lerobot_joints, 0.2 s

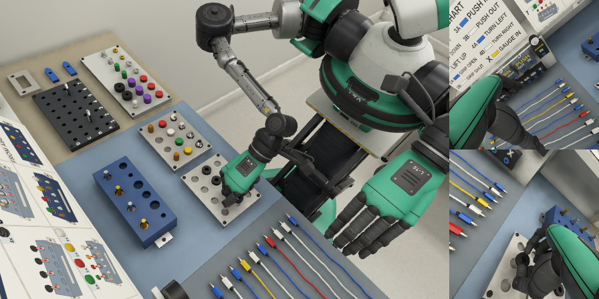R joints 92 34 -94 115 46 -81 86, 487 -24 43, 0 0 -100, 100 1 0, 10, tips 18 28 107, 18 64 108, 6 43 65, -9 40 58, -21 41 52. L joints 104 55 -61 116 76 -100 55, 475 182 296, 0 0 -100, -100 0 0, 96, tips 15 12 123, 21 -106 124, 4 -106 125, -13 -107 122, -28 -104 102. Torso joints 235. Base. Camera 814 157 727, -47 -37 -80, -74 66 13
{"right_j1.pos": 92.3, "right_j2.pos": 33.8, "right_j3.pos": -93.8, "right_j4.pos": 115.2, "right_j5.pos": 46.0, "right_j6.pos": -81.5, "right_j7.pos": 85.5, "right_grip.pos": 11, "right_thumb_x.pos": 18.0, "right_thumb_y.pos": 28.4, "right_thumb_z.pos": 106.7, "right_index_x.pos": 17.6, "right_index_y.pos": 64.0, "right_index_z.pos": 108.3, "right_middle_x.pos": 6.4, "right_middle_y.pos": 43.5, "right_middle_z.pos": 64.7, "right_ring_x.pos": -9.4, "right_ring_y.pos": 40.3, "right_ring_z.pos": 57.8, "right_little_x.pos": -21.4, "right_little_y.pos": 40.8, "right_little_z.pos": 52.3, "left_j1.pos": 103.8, "left_j2.pos": 55.2, "left_j3.pos": -60.8, "left_j4.pos": 116.2, "left_j5.pos": 75.7, "left_j6.pos": -100.1, "left_j7.pos": 55.3, "left_grip.pos": 100, "left_thumb_x.pos": 15.1, "left_thumb_y.pos": 12.0, "left_thumb_z.pos": 123.1, "left_index_x.pos": 21.1, "left_index_y.pos": -105.7, "left_index_z.pos": 124.2, "left_middle_x.pos": 4.0, "left_middle_y.pos": -106.2, "left_middle_z.pos": 125.3, "left_ring_x.pos": -12.5, "left_ring_y.pos": -106.9, "left_ring_z.pos": 121.5, "left_little_x.pos": -28.1, "left_little_y.pos": -104.4, "left_little_z.pos": 102.2, "t1.pos": 235.1, "forward.pos": 0.0, "left.pos": 0.0, "turn_left.pos": 0.0}

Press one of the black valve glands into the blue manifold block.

{"right_j1.pos": 96.1, "right_j2.pos": 34.4, "right_j3.pos": -91.0, "right_j4.pos": 112.5, "right_j5.pos": 51.7, "right_j6.pos": -81.8, "right_j7.pos": 80.8, "right_grip.pos": 0, "right_thumb_x.pos": 18.2, "right_thumb_y.pos": 34.0, "right_thumb_z.pos": 104.2, "right_index_x.pos": 18.7, "right_index_y.pos": 57.1, "right_index_z.pos": 105.5, "right_middle_x.pos": 6.4, "right_middle_y.pos": 44.5, "right_middle_z.pos": 63.2, "right_ring_x.pos": -10.4, "right_ring_y.pos": 41.3, "right_ring_z.pos": 57.1, "right_little_x.pos": -21.2, "right_little_y.pos": 41.2, "right_little_z.pos": 51.5, "left_j1.pos": 103.6, "left_j2.pos": 55.3, "left_j3.pos": -60.9, "left_j4.pos": 116.3, "left_j5.pos": 75.7, "left_j6.pos": -99.9, "left_j7.pos": 55.3, "left_grip.pos": 100, "left_thumb_x.pos": 15.0, "left_thumb_y.pos": 12.0, "left_thumb_z.pos": 123.1, "left_index_x.pos": 21.1, "left_index_y.pos": -105.6, "left_index_z.pos": 124.2, "left_middle_x.pos": 4.0, "left_middle_y.pos": -106.2, "left_middle_z.pos": 125.3, "left_ring_x.pos": -12.6, "left_ring_y.pos": -106.9, "left_ring_z.pos": 121.5, "left_little_x.pos": -28.1, "left_little_y.pos": -104.4, "left_little_z.pos": 102.2, "t1.pos": 236.0, "forward.pos": -0.1, "left.pos": 0.0, "turn_left.pos": 0.0}
